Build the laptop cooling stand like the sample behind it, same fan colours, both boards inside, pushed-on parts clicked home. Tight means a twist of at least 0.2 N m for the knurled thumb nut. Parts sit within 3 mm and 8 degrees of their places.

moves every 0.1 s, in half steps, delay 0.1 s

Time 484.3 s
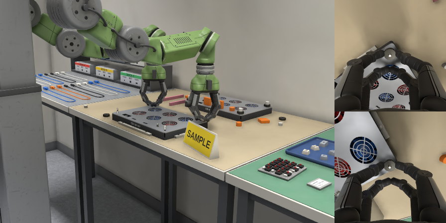C515 R530586546500600497600500501019t519482647i518517647m482507643r482495642e472521497 L485586596499600497600500490020t519517647i518481647m482493643r482506643e414526567

R481500502500618500500i499478490 L483498505500618500500i499513495m500501499
R483498505500618500500i499479491 L483500507500618500500i499514495m500502499r500497499
R484498509500614500500i499479491 L485498511500614500500t500489496i499516495m500503499r500496499
R487498510500602500500i499479491e501492502 L488498512500602500500t500488495i499518493m500505498r500495498e498494501
R489498509500586500500i499479491 L492500512501586502500i499518493
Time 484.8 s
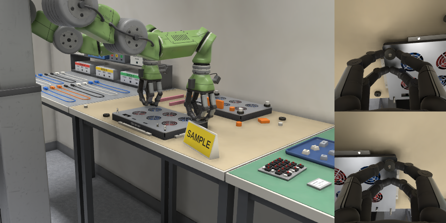C515 R526586548498600498553500415019t519482647i518517646m482507643r482495642e471516497 L481587598497600498543500410019t519517647i518481647m482492643r482505643e412524567

R493498505500552500500i499479491 L496498506500550500500i499516494
Ri499479491 L496498502500518500500m500504498r500497498
Ri499479491
Ri499479491
Rt500511496i499484494m500494497r500506497 Lt499491497i500512496m500503499r500497499
Rt500504499i500494498m500498499r500502499 Lt500497499i500504499m500501500r500499500
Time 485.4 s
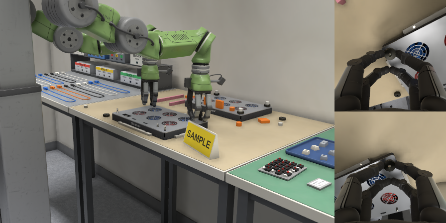C515 R526586548497600499532500405021t519480647i518518647m482508643r482495643e471516497 L481586599497600499522500403022t519518647i518480647m482492643r482506643e413523568

Rt500499500i500501500m500501500r500499500 Lt500501500i500499500m500499500r500501500
Rt500499500i500501500m500501500r500499500 Lt500501500i500499500m500499500r500501500
Rt500498500i500502500m500502500r500498500 Lt500502500i500498500m500498500r500502500
Rt500498500i500502500m500502500r500498500 Lt500502500i500498500m500497500r500502500
Rt500495500i500505500m500507501r500492501 Lt500505500i500495500m500492501r500508501
Rt500497500i500504500m500510503r500487503 Li500496499m500490502r500512502
Rt500499499m500510503r500487503 Li500499500m500490503r500512503
Rm500508502r500490502 Lt499500499m500492502r500509502
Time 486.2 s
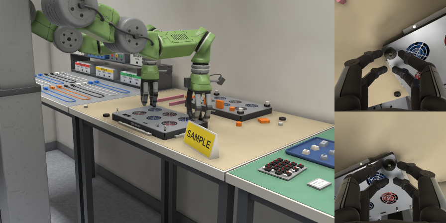C515 R526586548498600499532500405032t519475647i518523647m482517645r482485644e471516497 L481586599497600499523500403032t519524647i518476646m482483644r482516644e413523568

R497498499502496499500m500505501r500494502 L499498498500496500500
R500496496502468499500r500497501e499504498 L500494496502468499500m500497501r500503501e500492500
R504492489500434500500 L502492490502434499500
R508494488500408500500 L505494487500408500500
R510498487500392500500 L507498486499392498500
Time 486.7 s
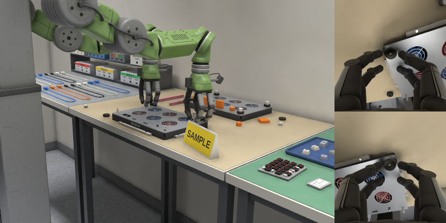C515 R527585547498600499560500420031t519476646i518523647m482523646r482477646e471517496 L481586598497600499552501415031t518523646i518477647m482477647r482523646e413523567

R513498490500384500500 L510500489499384498500
R515500494500382500500 L514498492500382500500
R515500495500382500500e506522504 L515498495500382500500e510506502
R515498500500382500500e503514503 L516500497500384500500e512512503
R515498504499382498500 L513500501500384500500
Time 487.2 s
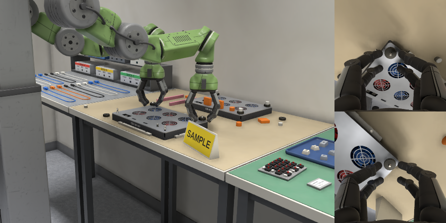C515 R531586545500600498599500513031t519476646i518523647m482523646r482477646e472521497 L485586596500600497600500503031t518523646i518477647m482477647r482523646e415526568

R514498507500384500500 L513498505502382499500
R511498510500382500500 L513498510502382499500
R508500514500382500500 L511500510500382500500
R505500515500382500500 L508500514499382498500
R503498516500384500500 L505498515499382498500
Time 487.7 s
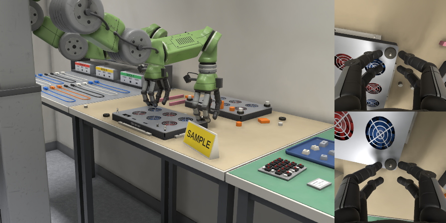C515 R534586548502600499536500593031t519476646i518523647m482523646r482477646e474524499 L489586598502600499546500589031t518523646i518477647m482477647r482523646e417530569

R498498516500382500500 L499498518500382500500
R494500516500382500500 L496500517500384500500
R491498515502382499500 L494500516502384499500
R488498514502382499500 L488498514502382499500
R485498511500382500500 L485498511500382500500
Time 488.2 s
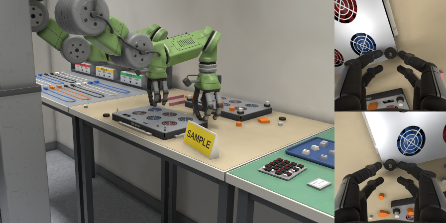C515 R533586553502600502436500577031t519476646i518523647m482523646r482477646e475527500 L489586603502600502444500583031t518523646i518477647m482477647r482523646e418533570

R483500507500384500500 L484500509500382500500
R482500503500384500500 L483500507500384500500e496502500
R480500500500384500500 L482498503500384500500
R481498497500382500500 L480500498500384500500
R482500495500384500500 L482500495502384499500
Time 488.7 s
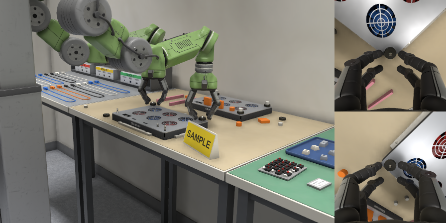C515 R529586554499600502402500481031t519476646i518523647m482523646r482477646e473530499 L485586604499600502400499491031t518523646i518477647m482477647r482523646e416535570

R486502493502398499500 L484502494502396499500
R488506492500416500500 L488506492500416500500
R492504492500450500500 L491506495500450500500
hold
R499500498500498500500
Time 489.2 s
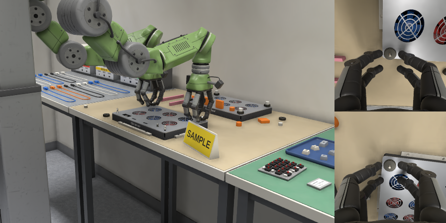C515 R526587553498600502439500421031t519476646i518523647m482523646r482477646e472532498 L482587603497600502431500428031t518523646i518477647m482477647r482523646e415537569

hold
Rt500502500i500497500m500498500r500502500 L499498498t500498500i500503500m500503500r500497500
R497498499t500504500i500495500m500496500r500505500 L499496498t500496500i500506500m500505500r500495500
R497496499t500504500i500495500 L502496499m500505500
Rt500504500i500495500m500496500r500505500 L500496500t500496500i500506500m500505500r500495500
